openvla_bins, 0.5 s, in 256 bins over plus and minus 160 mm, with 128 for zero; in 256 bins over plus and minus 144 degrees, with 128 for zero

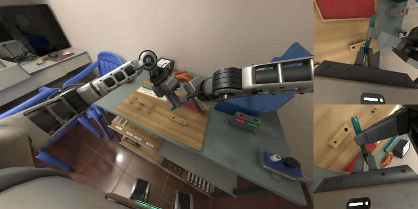R 129 -21 463, -22 16 96, -53 -85 2, 14. L 84 -1 445, 56 72 41, 54 6 -84, 12. Base. Head 14 47. Camera 431, 0 -68 -73

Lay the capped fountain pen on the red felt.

132 126 129 129 129 128 0 124 130 126 128 128 129 0 128 128 128 128 128
